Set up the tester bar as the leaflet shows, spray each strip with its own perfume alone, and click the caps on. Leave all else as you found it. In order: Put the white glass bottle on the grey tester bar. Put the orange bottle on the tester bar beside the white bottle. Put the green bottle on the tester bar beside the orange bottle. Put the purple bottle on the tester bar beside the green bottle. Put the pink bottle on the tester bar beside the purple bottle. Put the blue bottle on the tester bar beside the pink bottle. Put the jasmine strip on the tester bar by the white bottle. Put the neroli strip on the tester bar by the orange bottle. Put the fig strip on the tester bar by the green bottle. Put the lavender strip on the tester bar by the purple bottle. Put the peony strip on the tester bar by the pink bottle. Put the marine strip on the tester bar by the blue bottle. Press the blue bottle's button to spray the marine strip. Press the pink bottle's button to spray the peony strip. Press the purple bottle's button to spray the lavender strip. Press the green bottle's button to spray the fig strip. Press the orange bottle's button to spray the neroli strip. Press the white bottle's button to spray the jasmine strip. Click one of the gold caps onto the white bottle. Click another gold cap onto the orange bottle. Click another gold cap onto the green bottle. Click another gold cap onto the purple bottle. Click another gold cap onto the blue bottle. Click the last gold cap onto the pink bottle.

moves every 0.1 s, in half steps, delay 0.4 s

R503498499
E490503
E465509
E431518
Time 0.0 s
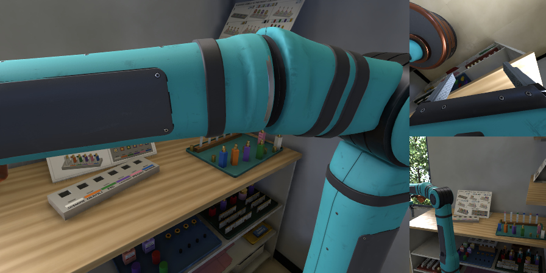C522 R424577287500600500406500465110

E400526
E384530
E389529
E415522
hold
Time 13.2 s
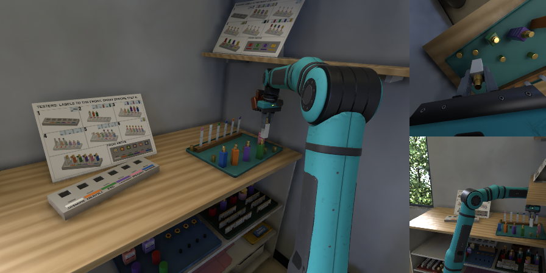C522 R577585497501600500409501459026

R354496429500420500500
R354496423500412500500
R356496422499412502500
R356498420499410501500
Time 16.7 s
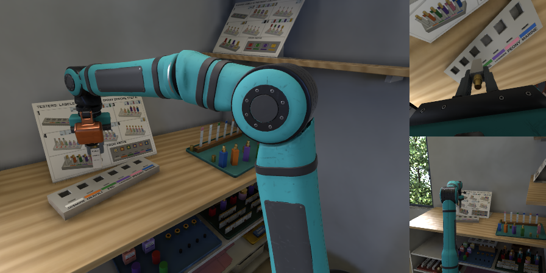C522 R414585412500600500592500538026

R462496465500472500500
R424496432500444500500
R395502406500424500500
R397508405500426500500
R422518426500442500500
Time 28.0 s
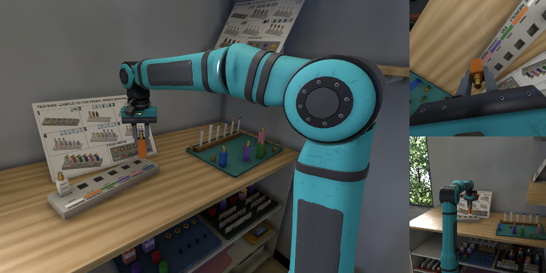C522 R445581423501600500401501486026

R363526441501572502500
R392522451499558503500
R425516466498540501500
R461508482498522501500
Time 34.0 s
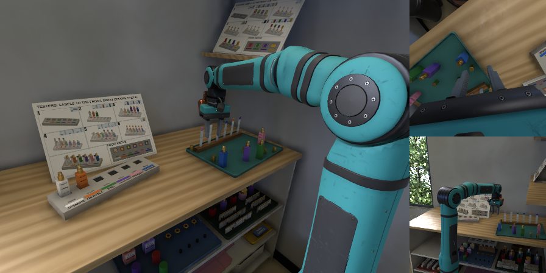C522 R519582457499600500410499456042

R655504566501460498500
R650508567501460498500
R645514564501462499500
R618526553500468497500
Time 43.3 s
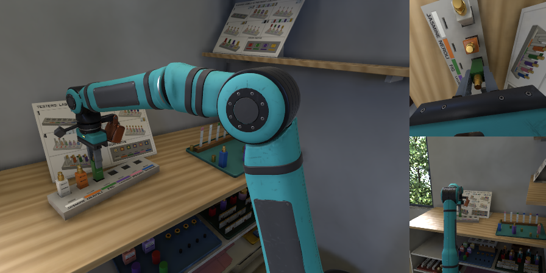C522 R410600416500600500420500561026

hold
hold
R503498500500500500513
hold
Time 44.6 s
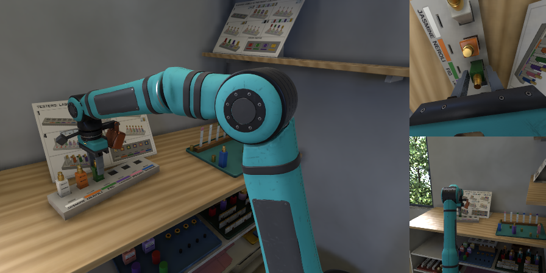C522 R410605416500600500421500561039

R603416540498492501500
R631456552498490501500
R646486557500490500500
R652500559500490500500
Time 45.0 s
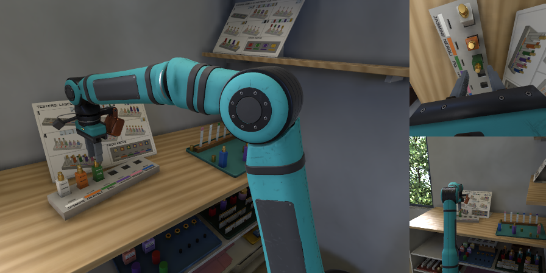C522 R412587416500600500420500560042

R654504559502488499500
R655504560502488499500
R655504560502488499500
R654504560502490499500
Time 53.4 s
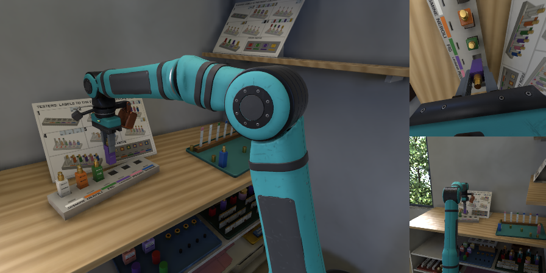C522 R418590427499600500420500560026

hold
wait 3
R503508498
R503520498
R503538498500502500500
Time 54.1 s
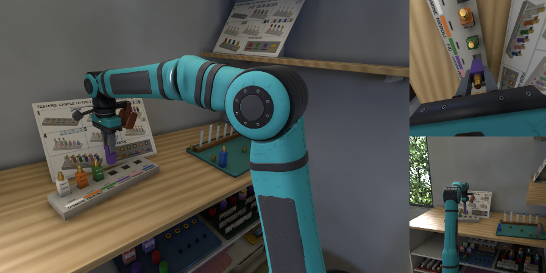C522 R419590427499600500420500560026

R502548499
R502550499
R502544499
R504538499
R504532499
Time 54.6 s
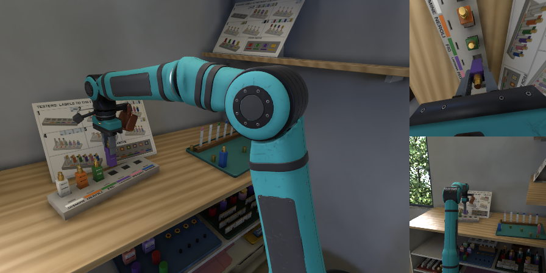C522 R419593427499600500420500561026

R503526500
R502520499
R502512499
hold
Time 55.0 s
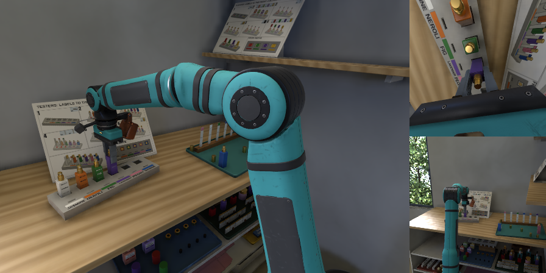C522 R419601427500600500421500561026

hold
R502498499500500500513
hold
hold
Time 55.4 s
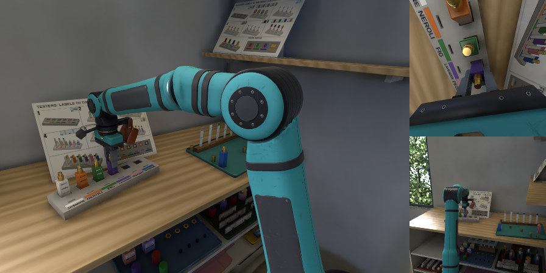C522 R419605427500600500421500561026

hold
R503494498
R504480499
R504458499502500499500
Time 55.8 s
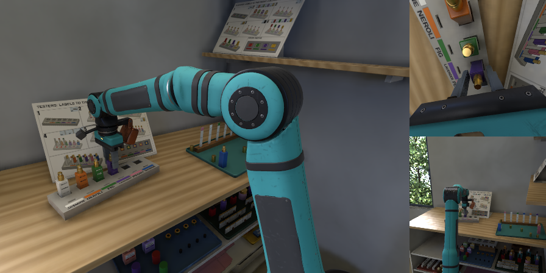C522 R419606427500600500421500561039

R507420502502498499500
R515392506502496499503
R551398527500488500500
R592424548500480500500
R624460568500472500500
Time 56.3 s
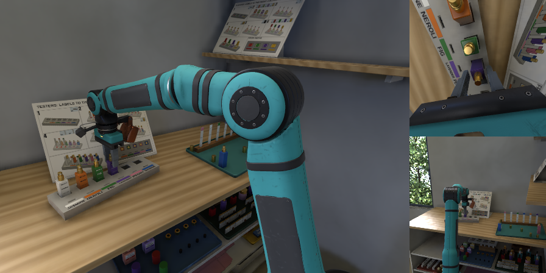C522 R419602427500600500421500561039

R640482576500468500500
R643492577500468500500
R645496579500468500500
R647496578502468499500
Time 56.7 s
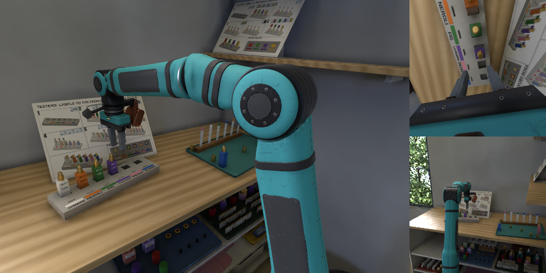C522 R430587434500600500415500553042

R645496579502466499500
R645496578502466499500
R645496579500466500500
R645498579501466498500
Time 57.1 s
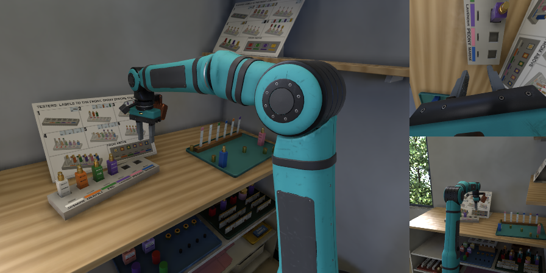C522 R451586445499600500408500539042

R646498581501468498500
R647498579502468498500
R646496579500468500500
R646496579500466500500
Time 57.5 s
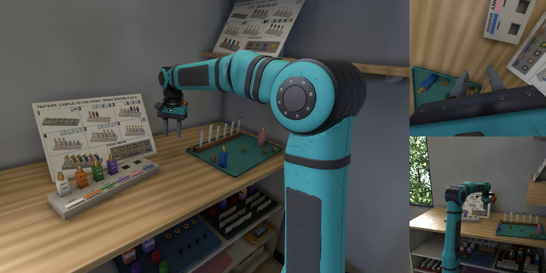C522 R477586460499600500402499518042

R646496580502466500500
R646498579502466498500
R646498578502466498500
R645498579500466498500
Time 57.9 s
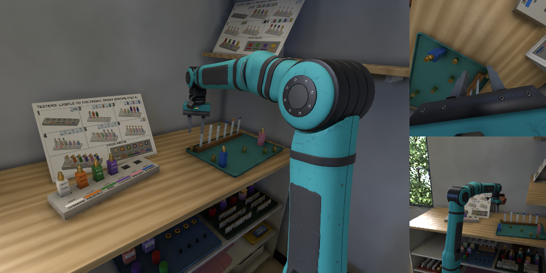C522 R498585471499600500400499502042

R646498579500468498500
R645496581500468498500
R645498580502468499500
R643496579502466499500
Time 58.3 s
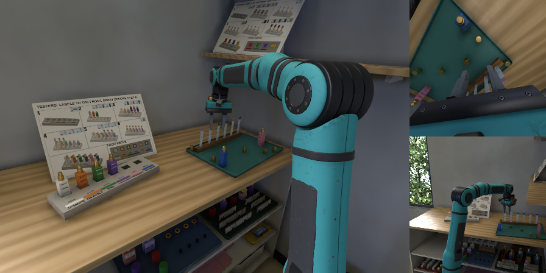C522 R522585484499600500402499482042

R644498579501466498500
R643496578501466498500
R642498580501468498500
R637504575501468498500
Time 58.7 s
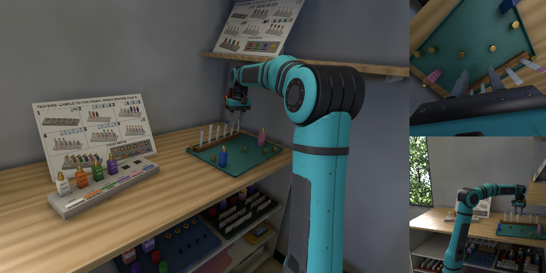C522 R546585498499600500407499464042

R624512569501472498500
R590526549501480498500
R552534527501488498500
R520528507
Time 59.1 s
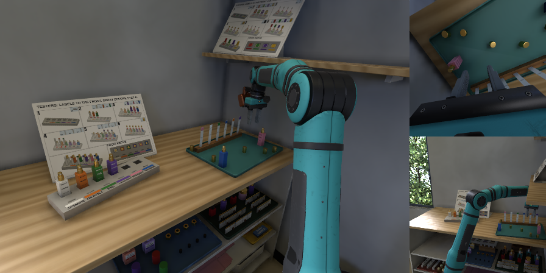C522 R572585513499600500416499445042

hold
hold
R498496499500500500500
hold
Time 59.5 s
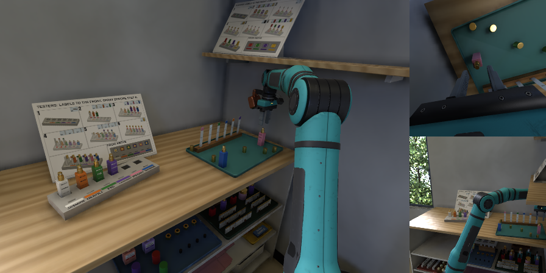C522 R584589519499600500422500438042

hold
hold
hold
hold
R495496496
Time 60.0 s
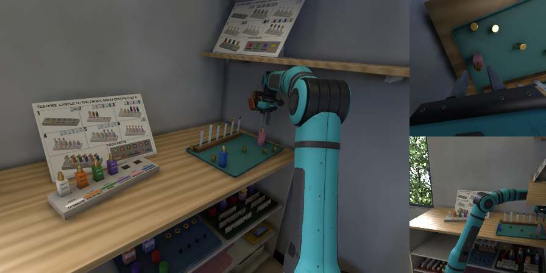C522 R584591519500600500422500437042

hold
hold
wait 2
R498510499
R498528499500498500500
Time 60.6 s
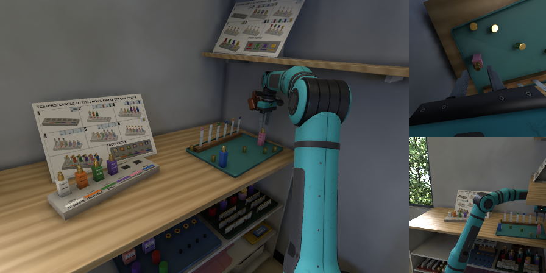C522 R584591519500600500422500437042

R498556499
R500576497
R500574497
R498558496501500498492
R498530496
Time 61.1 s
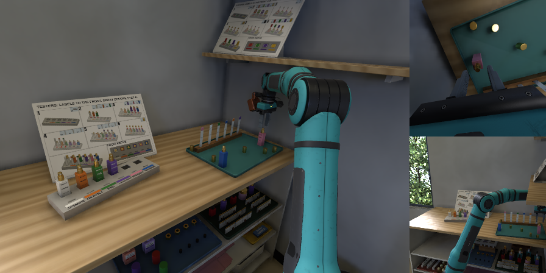C522 R584595519500600500422500437042

R497512497
hold
R498498499500500500466
hold
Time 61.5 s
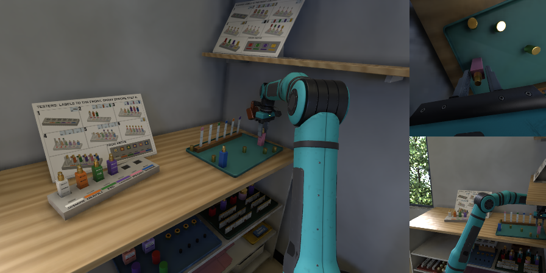C522 R584606519500600500423500437034

hold
hold
R500494497
R500480497
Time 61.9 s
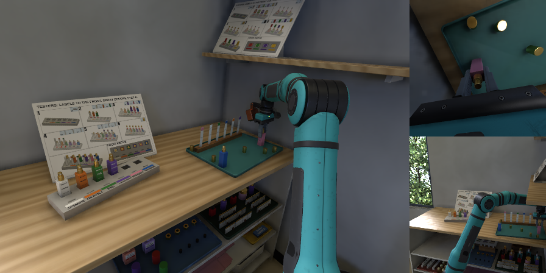C522 R584606519500600500423500437026

R500458497
R498420496
R491390492500496500500
R453398475500484500500
R412426453500472500500
R377464434500460500500
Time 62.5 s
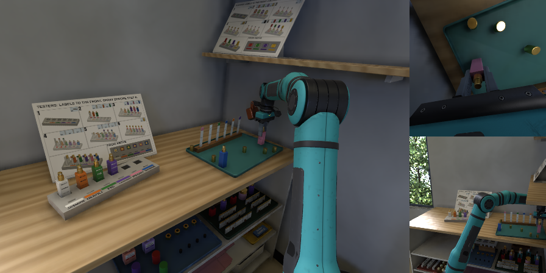C522 R584603519500600500423500437026

R360484427500456500500
R358494423499452501500
R355498422498452501500
R355500422498452501500
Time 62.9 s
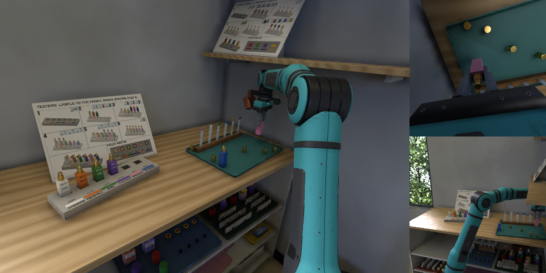C522 R573588514500600500431501427026

R354498423501452502500
R355498423501452502500
R354500422501452502500
R354500421498454501500
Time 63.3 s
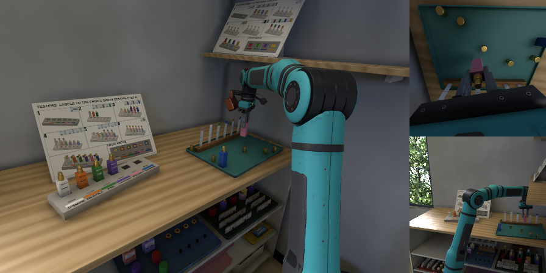C522 R552587503501600500450500413026

R353500423498454501500
R355500423498452502500
R355498422500452502500
R356500423500452502500
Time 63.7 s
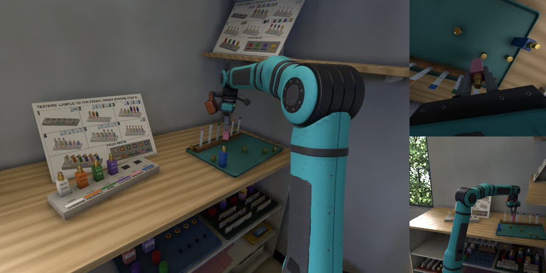C522 R528588491500600501476501403026

R354500423500452502500
R354500423500452502500
R355500424500452502500
R356500424500452502500
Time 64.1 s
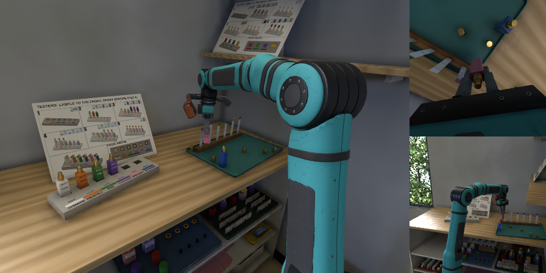C522 R501588477500600500506500400026

R355500425498452501500
R355500424497452501500
R355498422499452502500
R355500423499454502500
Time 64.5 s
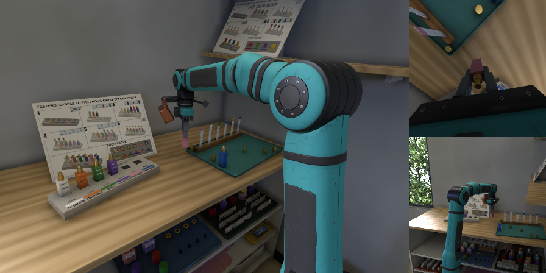C522 R477588464500600501533501406026

R356500425499454502500
R361500427499454502500
R369500431499456502500
R397502444499466501500
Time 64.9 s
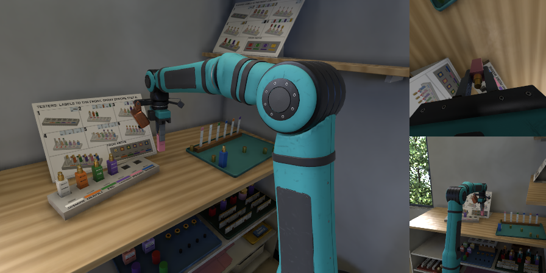C522 R457588453500600500555500416026

R427502462500476500500
R463502479
R485498491
R498498497
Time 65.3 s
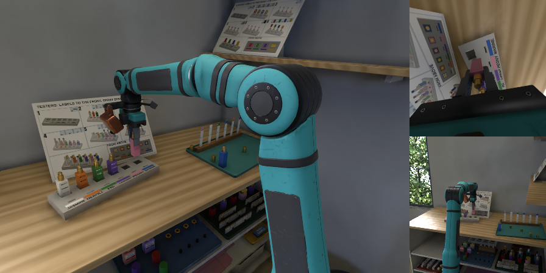C522 R434589441500600500574500433026

hold
hold
hold
hold
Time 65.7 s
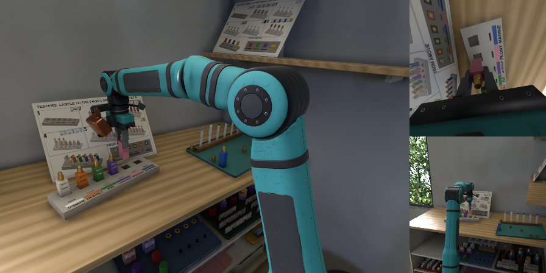C522 R427590438500600500579500439026

R504496499
R506496501
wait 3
R504508499498498501500
R504522499
R504540499
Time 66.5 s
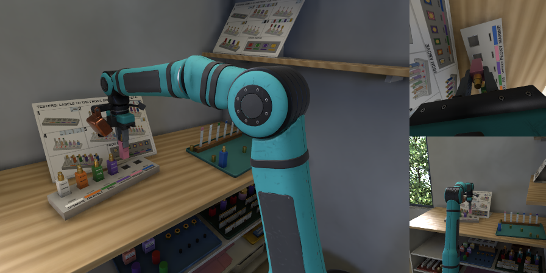C522 R427590438500600500579500439026

R502550499
R502550499
R502544499
R503536498
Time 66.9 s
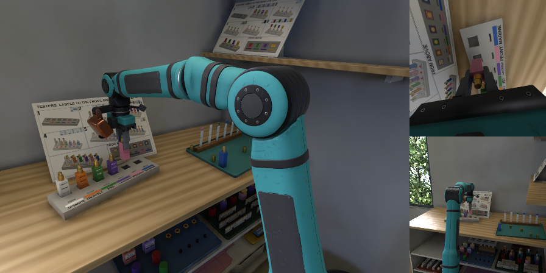C522 R427592438500600499580500439026

R503534498
R502528499
R502522499
hold
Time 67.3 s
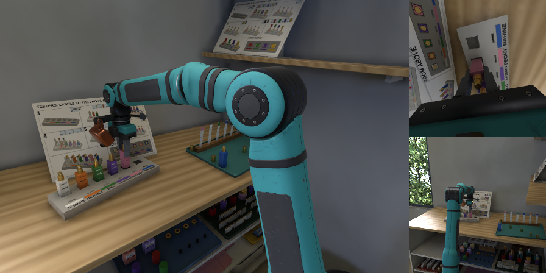C522 R427600438500600499580499439026

hold
hold
R503500500500500500513
hold
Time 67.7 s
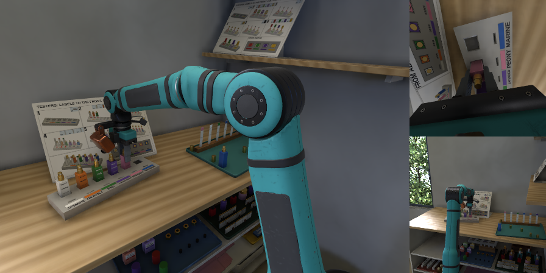C522 R427606438500600499580500439026

hold
hold
R502488499
R502472499501500502500
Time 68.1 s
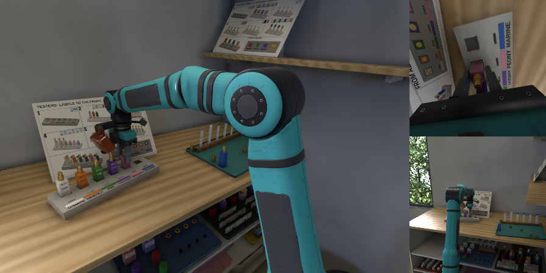C522 R427606438500600499580499440039

R502440499
R503402498
R518376501500500500503
R546370508500502500500
R585396516500504500500
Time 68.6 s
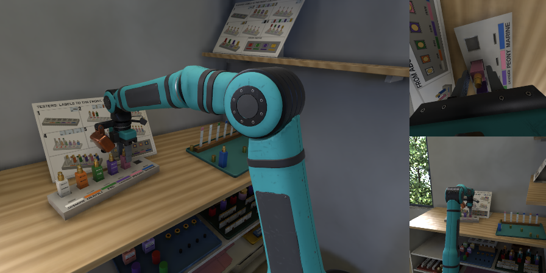C522 R427604438500600500580500440039

R623438522500508500500
R649474526500510500500
R659498527500510500500
R662504528500510500500
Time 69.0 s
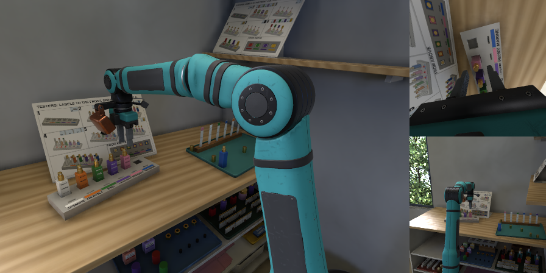C522 R433583439499600500579500439042

R662508528502510499500
R662508529502510499500
R663508530501510499500
R663506530501510499500
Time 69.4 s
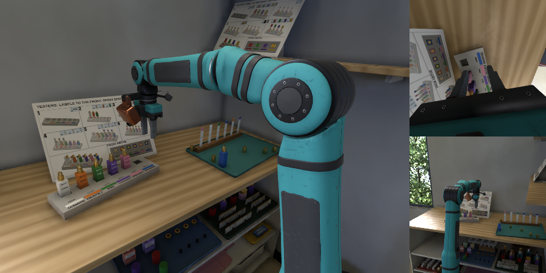C522 R454580443499600500576501435042

R663506531500510497500
R662508530500510497500
R663508530500510497500
R659512529501510499500
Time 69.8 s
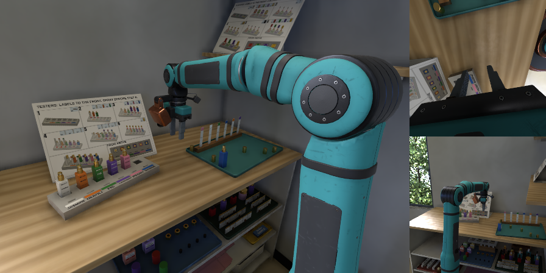C522 R480582448499600500572501431042

R651518527501510499500
R623528521501508499500
R580538513
R540536506
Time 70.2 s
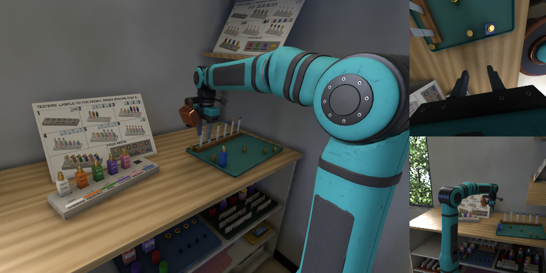C522 R507583453499600500568501427042

R514524502
hold
hold
R500498500500502500500
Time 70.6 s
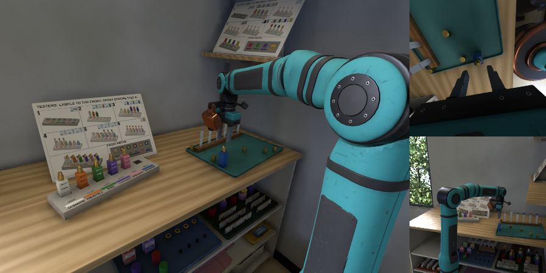C522 R526589457499600500565501424042

hold
hold
R498512499500498500500
R497528497
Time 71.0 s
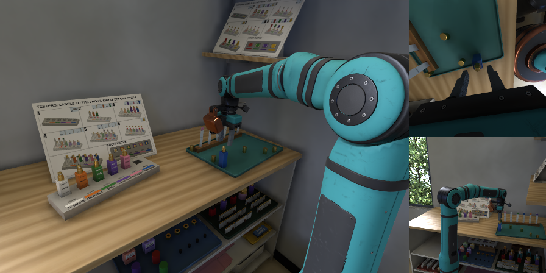C522 R527591457499600500565501424042

R497556497
R497574497
R500574497
R500558497500500500492
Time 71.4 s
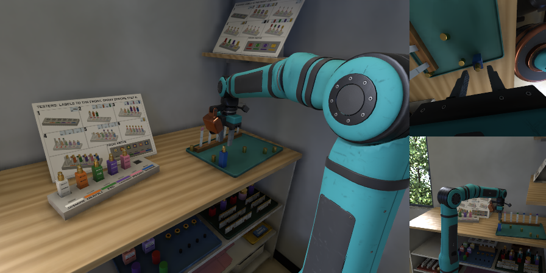C522 R527591457499600500565500424042

R501532498
hold
R501502498
R500498497500500500466
